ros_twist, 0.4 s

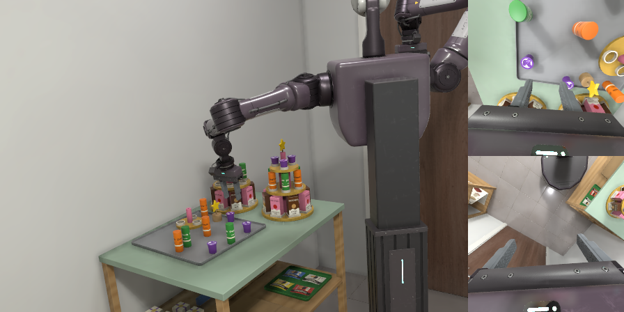R 374 -237 522, 0 0 -100, 0 100 0, 110. L 238 511 147, 12 -9 -99, 61 79 0, 48. Base. Camera -1534 467 730, 97 1 -23, -1 -99 -10

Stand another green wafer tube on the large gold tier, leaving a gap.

right_twist: {linear: {x: 0.000, y: 0.000, z: 0.000}, angular: {x: 0.00, y: 0.00, z: 0.00}}
right_gripper: {position: 0.110}
left_twist: {linear: {x: -0.208, y: 0.033, z: -0.059}, angular: {x: -0.07, y: -0.08, z: 0.00}}
left_gripper: {position: 0.048}
cmd_vel: {linear: {x: 0.000, y: 0.000}, angular: {z: 0.000}}
